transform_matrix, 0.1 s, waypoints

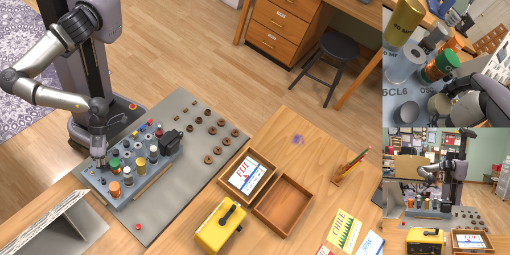R 363 -459 85, 4 -2 -100, 42 -91 4, 28, tips 12 19 104, 20 60 105, 5 60 105, -8 36 47. Base. Camera 777 -835 1089, -17 54 -82, 89 44 11
matrix: 0.906 0.422 0.038 0.363 0.423 -0.906 -0.022 -0.459 0.025 0.036 -0.999 0.085; gripper: 0.028; thumb: 0.012 0.019 0.104; index: 0.020 0.060 0.105; middle: 0.005 0.060 0.105; ring: -0.008 0.036 0.047
base: 0.000 0.000 0.000

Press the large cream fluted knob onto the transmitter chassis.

matrix: 0.906 0.422 0.038 0.362 0.423 -0.906 -0.022 -0.459 0.025 0.036 -0.999 0.082; gripper: 0.015; thumb: 0.013 0.023 0.104; index: 0.020 0.058 0.105; middle: 0.005 0.058 0.105
base: 0.000 0.001 0.000
